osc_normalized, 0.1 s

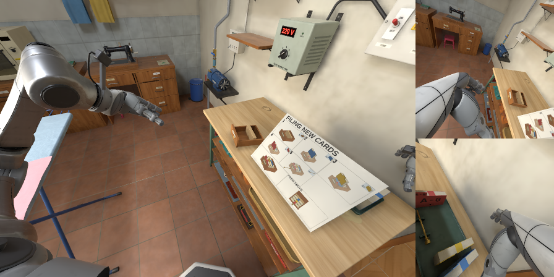R 546 -641 987, -5 -8 -100, 84 -54 0, 104, tips 6 -39 115, 25 142 112, 7 143 112, -11 143 108. L 498 221 1190, 21 -75 -62, -80 -50 34, 104, tips 9 10 133, 25 -112 135, 6 -113 135, -11 -113 131. Base. Camera 136 11 1461, 71 11 -69, 15 -99 0

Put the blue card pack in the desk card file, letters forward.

[-0.026, -0.011, -0.014, 0.013, 0.016, -0.034, -1.00, 0.000, 0.000, 0.000, 0.000, 0.000, 0.000, 0.000, 0.000, 0.000, 0.000, 0.000, 0.000, 0.000, 0.000, 0.000, 0.000, 0.000, 0.000, -1.00, 0.000, 0.000, 0.000, 0.000, 0.000, 0.000, 0.000, 0.000, 0.000, 0.000, 0.000, 0.000, 0.000, 0.000, 0.000]
